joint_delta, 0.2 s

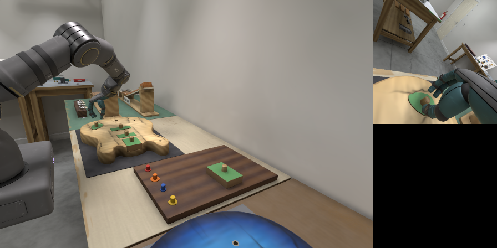R joints -8 56 49 77 2 61 -92, 349 383 100, -5 3 -100, -69 72 6, 23, tips 12 22 104, 20 58 105, 5 57 104. Torso joints 576. Base. Camera 231 -580 368, 48 82 -32, 86 -50 2

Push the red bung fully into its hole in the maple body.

R666378532692574387528511t500494500i500504500m500505501 B500500500
